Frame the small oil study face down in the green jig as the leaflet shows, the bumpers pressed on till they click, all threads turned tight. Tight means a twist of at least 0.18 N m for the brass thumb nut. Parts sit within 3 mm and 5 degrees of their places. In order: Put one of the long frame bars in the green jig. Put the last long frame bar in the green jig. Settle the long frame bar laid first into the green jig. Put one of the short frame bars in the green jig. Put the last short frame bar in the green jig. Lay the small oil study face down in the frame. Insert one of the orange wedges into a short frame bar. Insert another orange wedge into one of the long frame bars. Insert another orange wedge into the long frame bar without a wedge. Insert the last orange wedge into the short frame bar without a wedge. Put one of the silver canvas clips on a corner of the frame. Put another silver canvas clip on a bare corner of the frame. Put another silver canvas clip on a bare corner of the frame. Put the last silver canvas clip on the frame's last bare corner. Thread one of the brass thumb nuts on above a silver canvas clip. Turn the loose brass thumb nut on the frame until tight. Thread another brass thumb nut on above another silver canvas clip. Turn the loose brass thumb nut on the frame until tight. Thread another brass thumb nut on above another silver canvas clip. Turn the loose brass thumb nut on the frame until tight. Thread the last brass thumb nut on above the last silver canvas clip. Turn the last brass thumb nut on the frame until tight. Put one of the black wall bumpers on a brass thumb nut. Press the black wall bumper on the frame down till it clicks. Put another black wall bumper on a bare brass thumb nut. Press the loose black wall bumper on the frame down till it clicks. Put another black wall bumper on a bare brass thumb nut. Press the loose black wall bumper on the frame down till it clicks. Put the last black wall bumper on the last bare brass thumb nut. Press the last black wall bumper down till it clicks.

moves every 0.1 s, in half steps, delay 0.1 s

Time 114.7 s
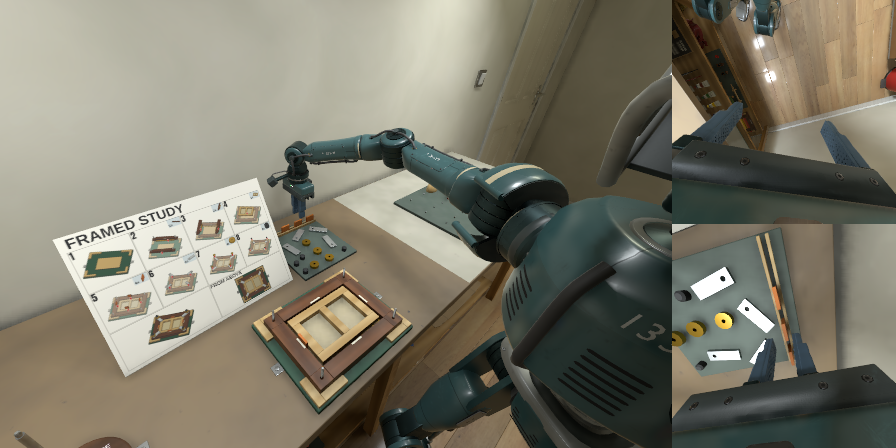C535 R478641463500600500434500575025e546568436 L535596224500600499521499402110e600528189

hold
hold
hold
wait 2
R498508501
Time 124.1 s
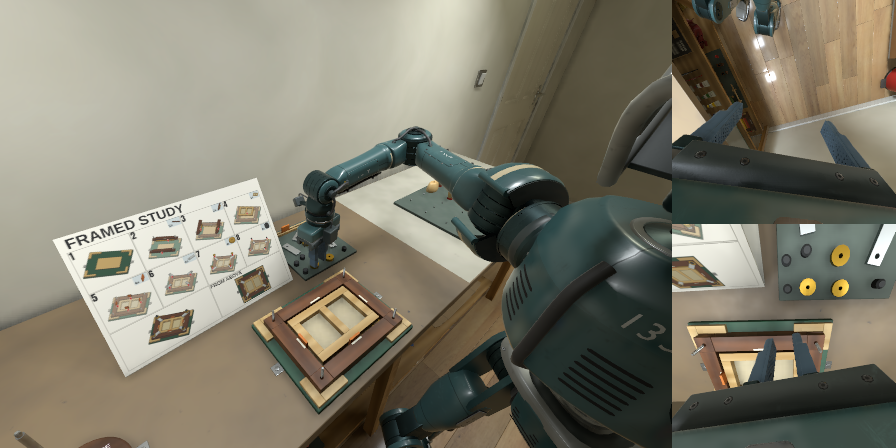C535 R496631398500600499566501575025e558568441 L535596224500600499521499402110e600528189

R449500599503586500500
R449500602501586502500
R449500599501586502500e478490492
R449500599501586502500e469486487 Le498494501
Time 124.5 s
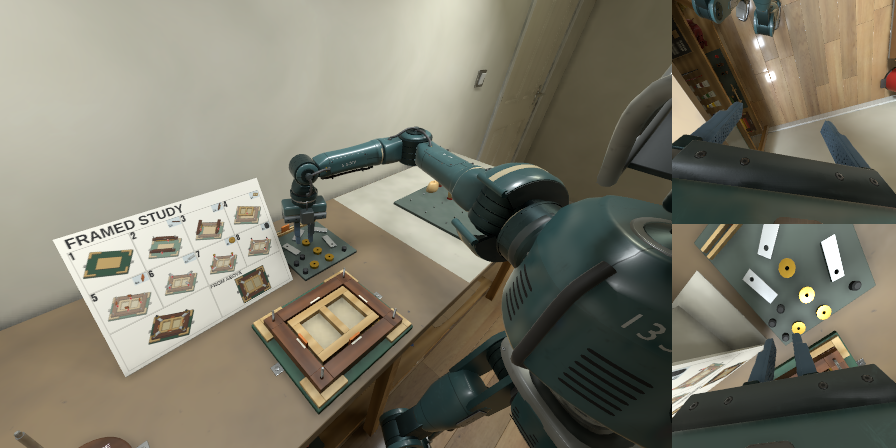C535 R484631422500600500599500513025e556567440 L535596224500600499521499402110e600527189

R448502597503584500500e456488482
R450504593503580500500e451492478
R456510585503574500500e451494475
R463518572501562502500e450496474
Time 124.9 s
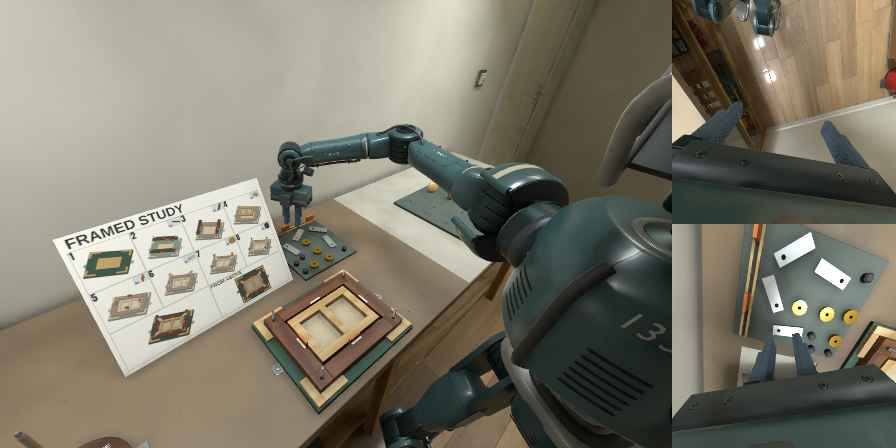C535 R475632439500600500592500461025e549566437 L535596224500600499521499402110e600528189

R470526555501548502500
R479530541503534500500
R486530527503524500500
R491524518501514502500
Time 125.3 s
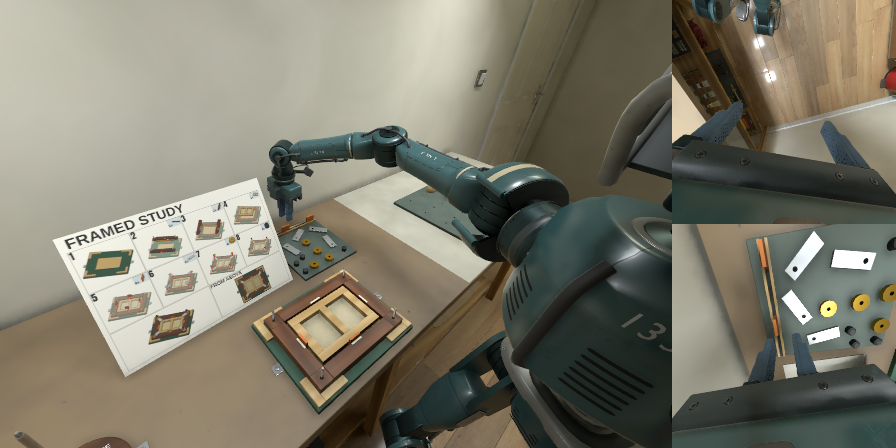C535 R469637452500600500571500430025e539566432 L535596224500600499521499402110e600527189

R495518509501508502500
R498512504
R500508500500500500500
R500504500
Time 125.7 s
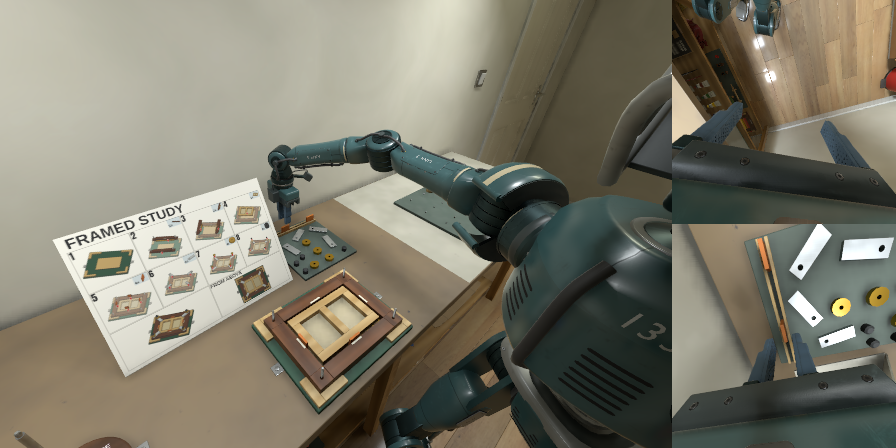C535 R468641454500600500566500425025e537568430 L535596224500600499521499402110e600527189

hold
hold
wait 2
R500510500
R500520500
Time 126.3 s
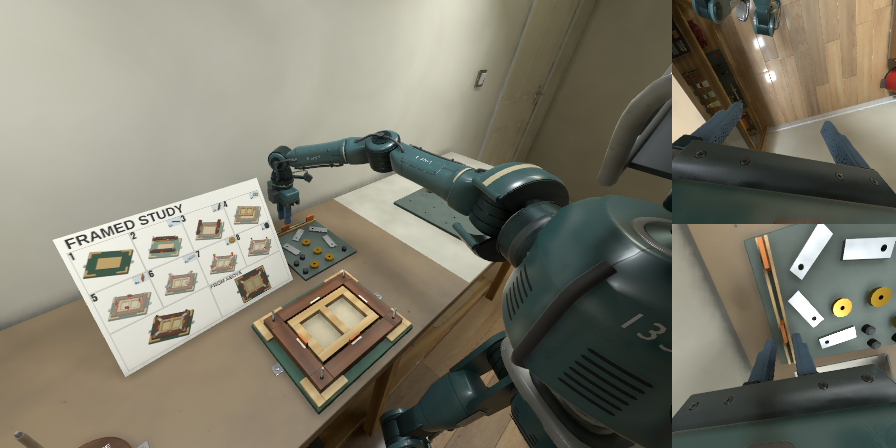C535 R468642454500600500566500425025e536568430 L535596224500600499521499402110e600527189

R500530500
R500530500
R500526500
R501518502
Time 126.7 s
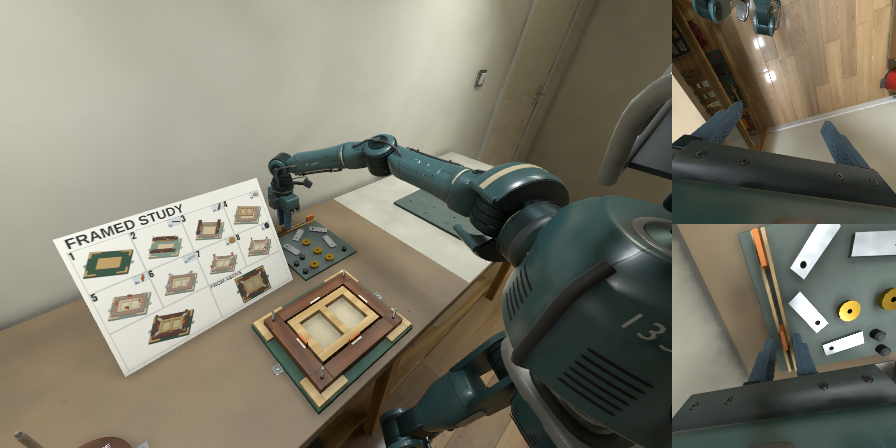C535 R468647454500600500566500425025e535570429 L535596224500600499521499402110e600527189

hold
hold
hold
R500500500500500500476
hold
